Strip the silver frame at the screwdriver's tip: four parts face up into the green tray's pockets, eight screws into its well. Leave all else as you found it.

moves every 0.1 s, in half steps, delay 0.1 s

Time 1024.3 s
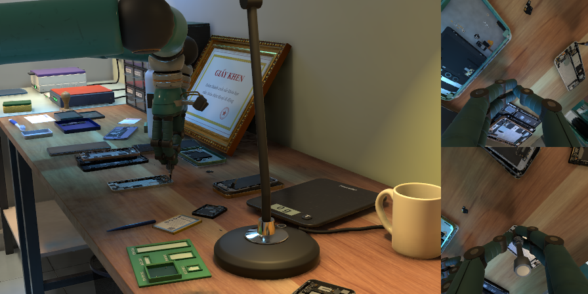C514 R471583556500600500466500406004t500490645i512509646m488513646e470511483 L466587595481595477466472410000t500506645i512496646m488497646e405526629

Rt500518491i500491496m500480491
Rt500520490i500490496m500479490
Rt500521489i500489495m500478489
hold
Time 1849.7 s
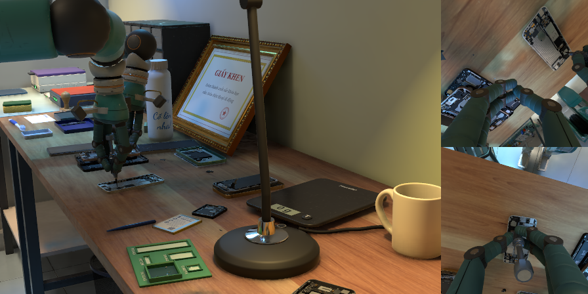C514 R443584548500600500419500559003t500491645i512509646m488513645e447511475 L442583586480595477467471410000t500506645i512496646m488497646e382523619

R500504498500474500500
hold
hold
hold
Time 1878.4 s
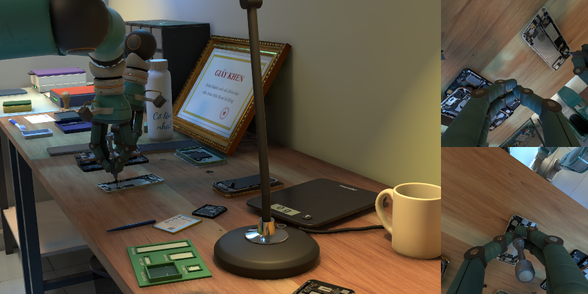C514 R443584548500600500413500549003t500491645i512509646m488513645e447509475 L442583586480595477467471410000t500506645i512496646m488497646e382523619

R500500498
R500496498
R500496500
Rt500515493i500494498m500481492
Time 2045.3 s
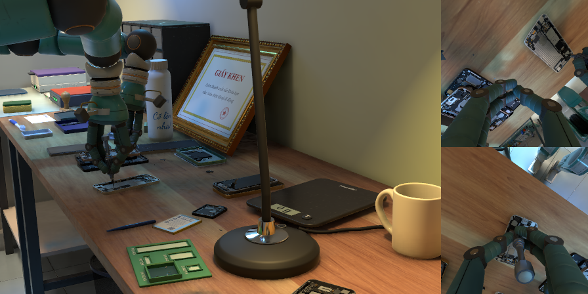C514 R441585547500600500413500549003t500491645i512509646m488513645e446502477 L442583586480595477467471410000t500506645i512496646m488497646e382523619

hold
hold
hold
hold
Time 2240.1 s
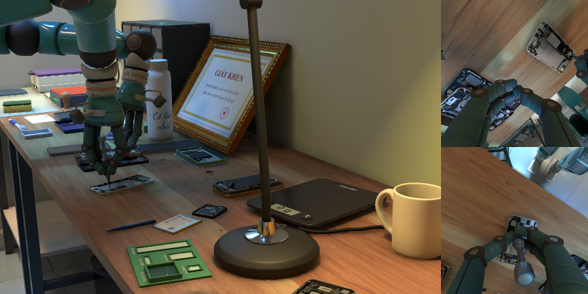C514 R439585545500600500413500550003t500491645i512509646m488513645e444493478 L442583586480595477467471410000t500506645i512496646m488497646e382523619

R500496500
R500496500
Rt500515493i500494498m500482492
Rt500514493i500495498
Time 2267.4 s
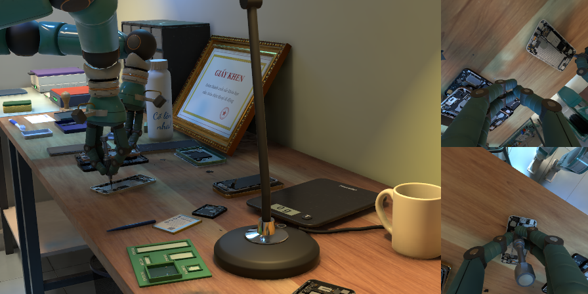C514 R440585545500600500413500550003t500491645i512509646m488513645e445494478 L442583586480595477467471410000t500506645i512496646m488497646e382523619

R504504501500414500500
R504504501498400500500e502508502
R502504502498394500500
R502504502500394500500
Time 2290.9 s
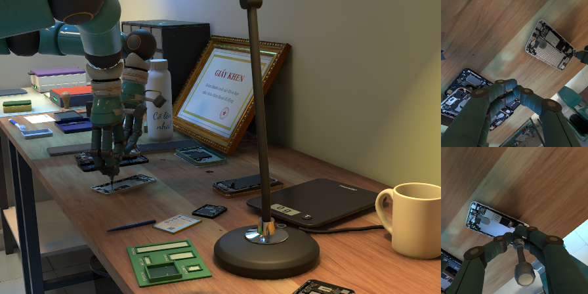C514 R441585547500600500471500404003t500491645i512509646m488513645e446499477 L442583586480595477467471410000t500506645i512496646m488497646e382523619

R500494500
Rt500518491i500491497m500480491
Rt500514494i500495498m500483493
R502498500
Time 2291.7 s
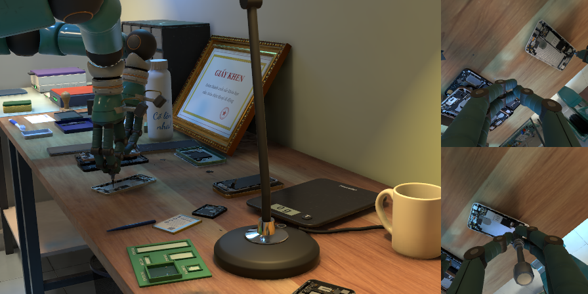C514 R442585547500600500470500405004t500490645i512509646m488513646e446498477 L443583586480595477467471410000t500506645i512496646m488497646e382523619

hold
R500506500t500516492i500494497m500482492
Rt500518491i500492497m500480491
Rt500520489i500490496m500479490
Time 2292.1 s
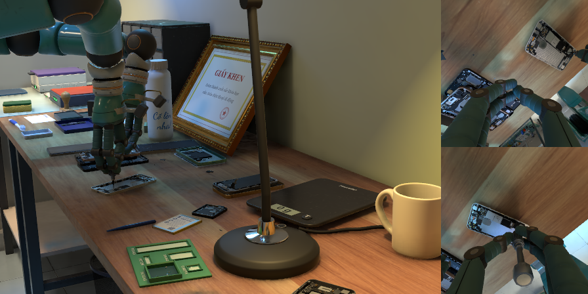C514 R442585547500600500470500405004t500490645i512509646m488513646e446499477 L442583586480595477467471410000t500506645i512496646m488497646e382523619

Rt500521489m500478490
hold
hold
hold
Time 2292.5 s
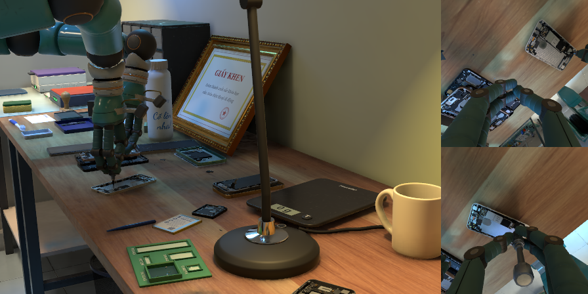C514 R442585547500600500470500405003t500491645i512509646m488513645e446499478 L442583586480595477467471410000t500506645i512496646m488497646e382523619

hold
hold
hold
hold
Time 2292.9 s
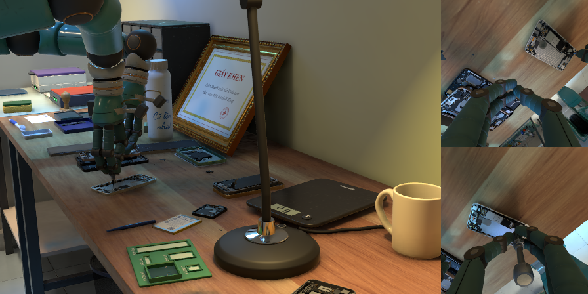C514 R442585547500600500470500405003t500491645i512509646m488513645e446499478 L442583586480595477467471410000t500506645i512496646m488497646e382523619

hold
hold
hold
hold
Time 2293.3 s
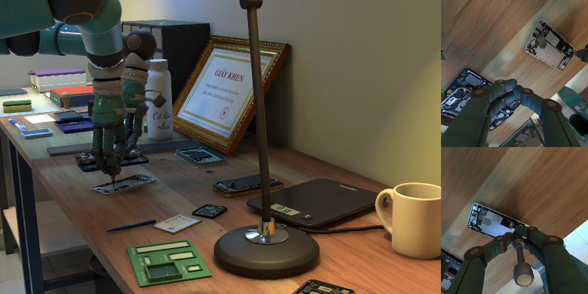C514 R442585547500600500470500405003t500491645i512509646m488513645e446499478 L442583586480595477467471410000t500506645i512496646m488497646e382523619

R500500498
R498496498
R498496500
Rt500515492i500494497m500482492
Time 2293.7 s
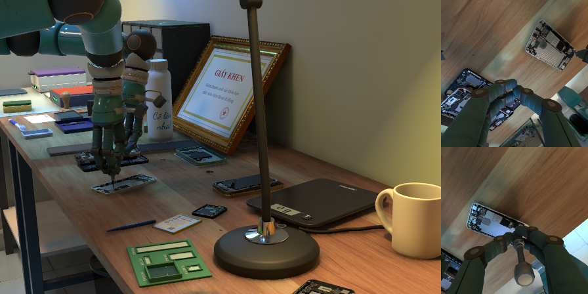C514 R442585547500600500470500405003t500491645i512509646m488513646e446498477 L443583586480595477467471410000t500506645i512496646m488497646e382523619

R500500500t500514493i500495498
R500502500
R500504500m500483493
R500506500
hold
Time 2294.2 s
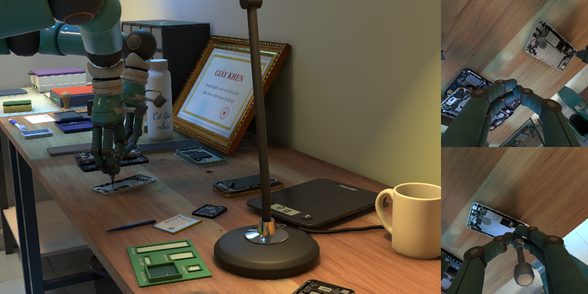C514 R442585547500600500470500405004t500490645i512509646m488513646e446499477 L443583586480595477467471410000t500506645i512496646m488497646e382523619

R500506500t500515492i500493497m500482492
Rt500518491i500492497m500480491
Rt500520490i500490496m500479490
Rt500521489i500489496m500478490
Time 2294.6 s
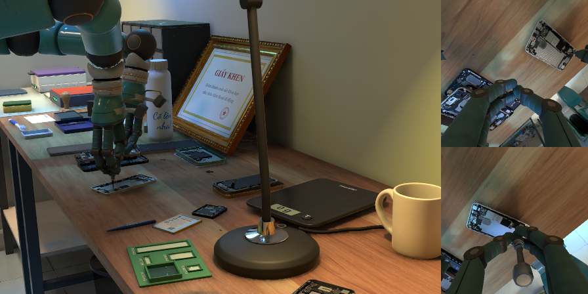C514 R442585547500600500470500405003t500491645i512509646m488513645e446499477 L442583586480595477467471410000t500506645i512496646m488497646e382523619

hold
hold
hold
hold
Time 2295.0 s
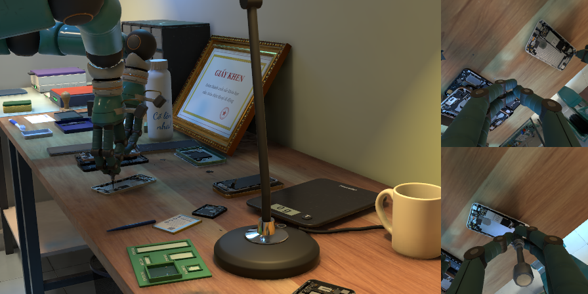C514 R442585547500600500470500405003t500491645i512509646m488513645e446499477 L442583586480595477467471410000t500506645i512496646m488497646e382523619

hold
hold
hold
hold
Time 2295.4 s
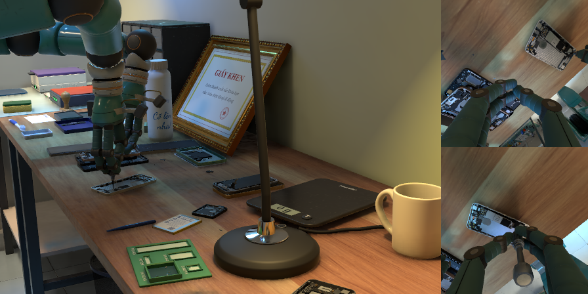C514 R442585547500600500470500405003t500491645i512509646m488513645e446499477 L442583586480595477467471410000t500506645i512496646m488497646e382523619

hold
hold
hold
R500504500
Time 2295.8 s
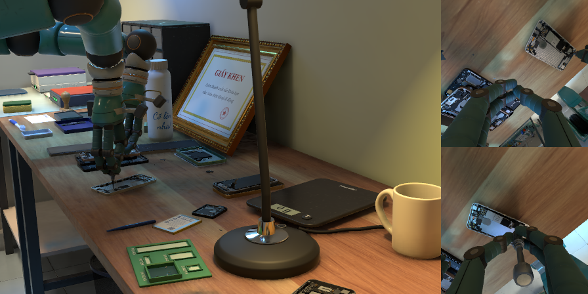C514 R442585547500600500470500405003t500491645i512509646m488513645e446499477 L442583586480595477467471410000t500506645i512496646m488497646e382523619

R500502500e499496504
R500500500e498490500
R500498500e498494502
R498496500t500515492i500494497m500482492
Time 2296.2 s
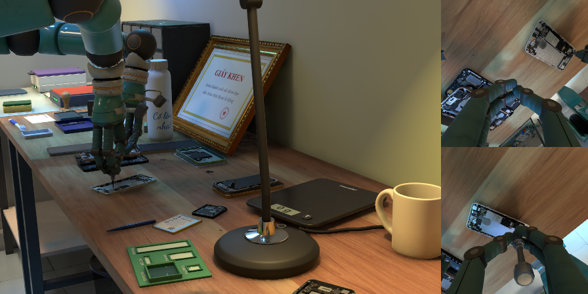C514 R442585547500600500470500405003t500491645i512509646m488513645e445498478 L443583586480595477467471410000t500506645i512496646m488497646e382523619

R500492500t500514493i500495497m500483492
R500490500
R500488500500508500500i500495498m500483493
R500492498500542500500
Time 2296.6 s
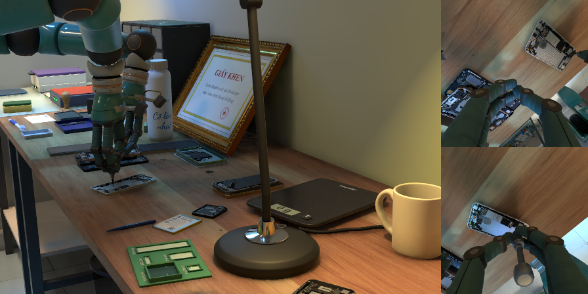C514 R442583547500600500470500405004t500490645i512509646m488513645e445497477 L443583586480595477467471410000t500506645i512496646m488497646e382523619

R502496498500580500500
R501500496500598500500e498488502
R501500496500602500500t500516492i500492497m500481491
R498500498500602500500t500519490i500491496m500479490e494486503
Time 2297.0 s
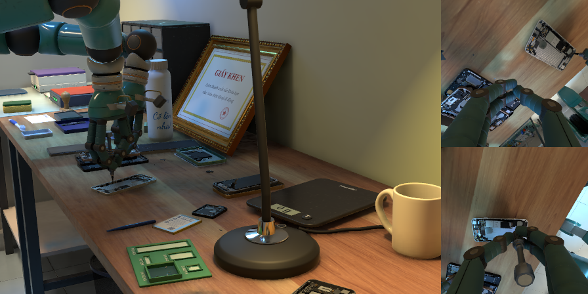C514 R442583546500600500429500430004t500490645i512509646m488513646e445496477 L443583586480595477467471410000t500506645i512496646m488497646e382523619

R498500498500604500500t500521489i500489495m500478489
R497500496500604500500
R498498498502602500500e496486501
R498500498502602500500
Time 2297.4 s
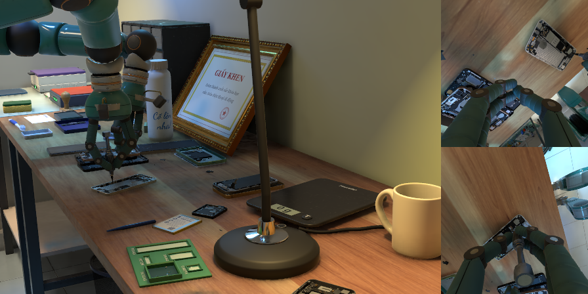C514 R442583545500600499400500507003t500491645i512509646m488513645e444493478 L443583586480595477467471410000t500506645i512496646m488497646e382523619

R496500499500602500500e495482505
R496500499500602500500
R496498501502602500500
R496502501500604502500e495488507
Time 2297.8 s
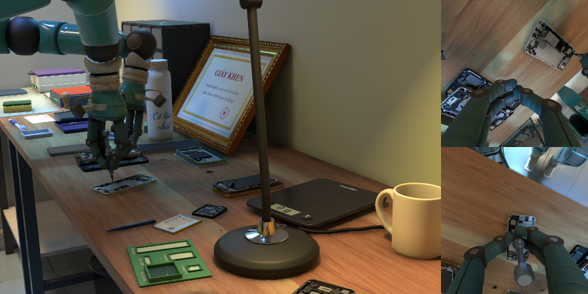C514 R441582545500600500432500574003t500491645i512509646m488513645e443490479 L443583586480595477467471410000t500506645i512496646m488497646e382523618

R498500502500604502500
R498500502500604500500
R498498502502596500500e493484509
R498498502502560500500
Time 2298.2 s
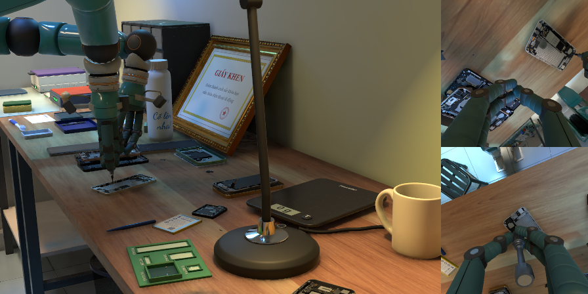C514 R440583546500600499492500600003t500491645i512509646m488513645e442488480 L443583586480595477467471410000t500506645i512496646m488497646e382523619

R500500500500522500500
R500502500t500518491i500492497m500479491
Rt500514493i500495498m500483492
hold
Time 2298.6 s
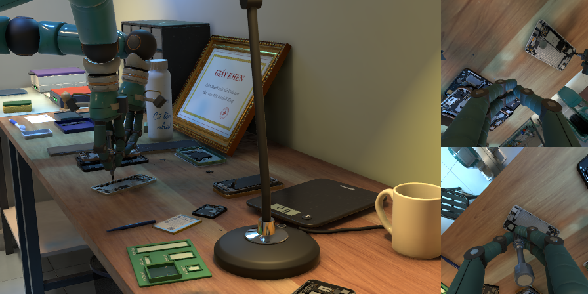C514 R440583546500600500520500598003t500491645i512509646m488513645e442486481 L443583586480595477467471410000t500506645i512496646m488497646e382523619

hold
hold
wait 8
R500500500500544500500
R498500502500588500500e492484511
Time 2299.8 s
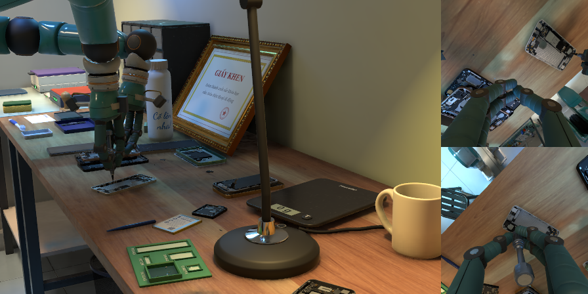C514 R440583546500600500531500595004t500490645i512509646m488513645e442486482 L443583586480595477467471410000t500506645i512496646m488497646e382523619

R499498504502606500500t500515493i500494498m500482492
R501498504502606500500t500518491i500492497m500480491
R501498504500606500500t500520490i500490496m500478490e490482514
R501500504500606500500t500521489i500489495m500478489
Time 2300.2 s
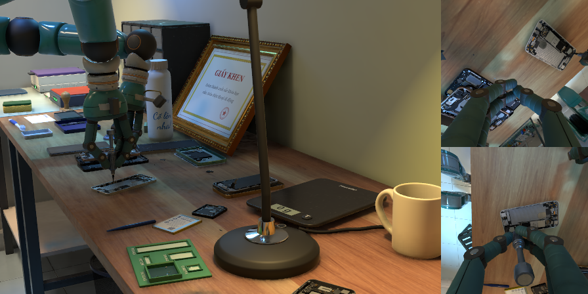C514 R440583546500600500584500554003t500491645i512509646m488513645e440483483 L443583586480595477467471410000t500506645i512496646m488497646e382523619

R503500504502608500500e486478516
R504500501502608500500
R504498501502608500500
R502500502500606502500e495494509
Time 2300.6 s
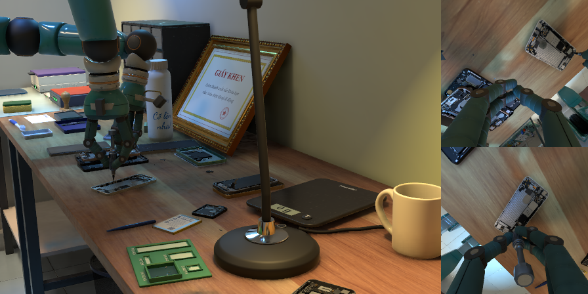C514 R441583547500600500598500479003t500491645i512509646m488513645e438479487 L442583586480595477467471410000t500506645i512496646m488497646e382523619

R502500502502606502500
R504502499502600500500
R502504500500564500500
R500508500500524500500
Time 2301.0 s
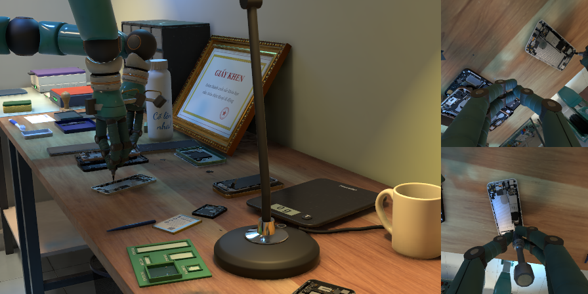C514 R441583547500600500558500419003t500491645i512509646m488513645e436477489 L443583586480595477467471410000t500506645i512496646m488497646e382523619

R498510498t500518491i500492497m500479491
R498510498t500514493i500495498m500482492
R500506500
R500504502
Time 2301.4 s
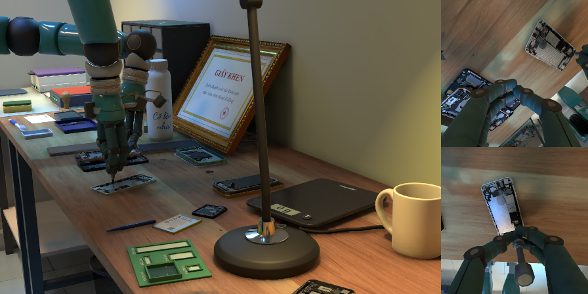C514 R441585547500600500554500416004t500490645i512509646m488513646e436478490 L443583586480595477467471410000t500506645i512496646m488497646e382523619

R500504500
R500504500
hold
Rt500515493i500494498
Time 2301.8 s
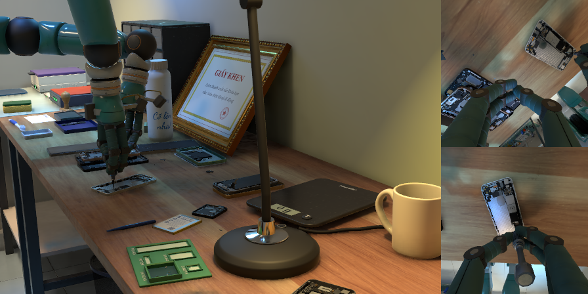C514 R441585547500600500555500416004t500490645i512509646m488513646e436478490 L442583586480595477467471410000t500506645i512496646m488497646e382523619

Rt500518491i500492497m500480491
Rt500520490i500490496m500478490
Rt500521489m500478489
hold
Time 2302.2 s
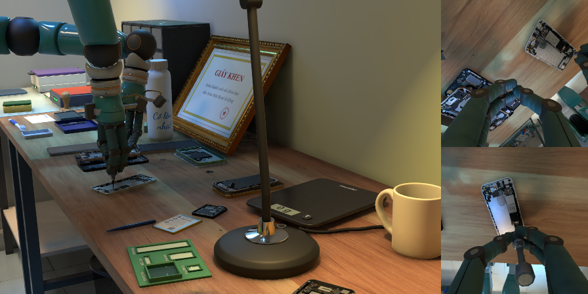C514 R441585547500600500555500416003t500491645i512509646m488513646e436478490 L442583586480595477467471410000t500506645i512496646m488497646e382523619

hold
hold
hold
hold
hold
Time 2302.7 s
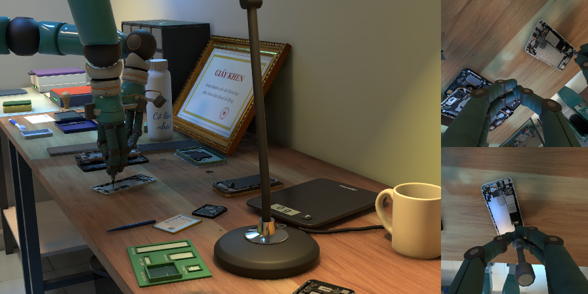C514 R441585547500600500555500416003t500491645i512509646m488513645e436478490 L442583586480595477467471410000t500506645i512496646m488497646e382523619

hold
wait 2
R500498500
R500494500
R500494500t500518490i500492496m500479490
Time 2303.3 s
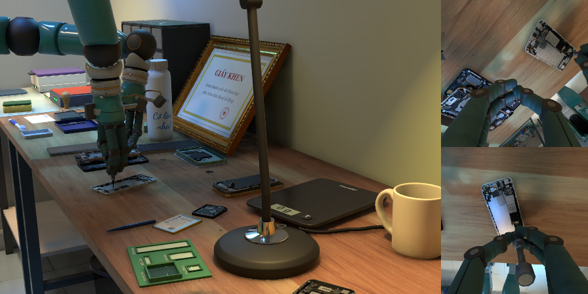C514 R441585547500600500555500416003t500491645i512509646m488513645e436478490 L442583586480595477467471410000t500506645i512496646m488497646e382523619

Rt500514493i500495498m500482492
R500500498
R502502500
R502504500
